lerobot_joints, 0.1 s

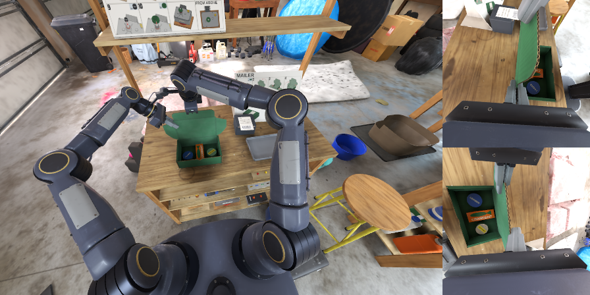R joints -7 51 50 64 -70 80 -36, 611 2 1138, 43 -1 -90, 90 -2 43, 0. L joints 25 64 67 56 -37 79 -69, 619 97 1055, -1 -64 -76, -100 3 -1, 2. Torso joints 554. Base. Head -12 52. Camera 48 -15 1561, 61 -12 -79, -20 -98 0
{"right_j1.pos": -7.2, "right_j2.pos": 51.4, "right_j3.pos": 49.6, "right_j4.pos": 64.5, "right_j5.pos": -70.1, "right_j6.pos": 79.8, "right_j7.pos": -35.6, "right_grip.pos": 0, "left_j1.pos": 24.6, "left_j2.pos": 64.5, "left_j3.pos": 66.8, "left_j4.pos": 56.1, "left_j5.pos": -37.5, "left_j6.pos": 79.3, "left_j7.pos": -69.0, "left_grip.pos": 2, "t1.pos": 553.7, "forward.pos": 0.0, "left.pos": 0.0, "turn_left.pos": 0.0, "pan.pos": -11.6, "tilt.pos": 51.7}

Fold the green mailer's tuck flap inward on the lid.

{"right_j1.pos": -6.3, "right_j2.pos": 49.5, "right_j3.pos": 49.8, "right_j4.pos": 69.5, "right_j5.pos": -69.3, "right_j6.pos": 78.8, "right_j7.pos": -32.6, "right_grip.pos": 0, "left_j1.pos": 24.5, "left_j2.pos": 64.5, "left_j3.pos": 66.7, "left_j4.pos": 55.7, "left_j5.pos": -37.4, "left_j6.pos": 79.5, "left_j7.pos": -68.4, "left_grip.pos": 0, "t1.pos": 553.8, "forward.pos": 0.0, "left.pos": 0.0, "turn_left.pos": 0.0, "pan.pos": -11.5, "tilt.pos": 51.7}
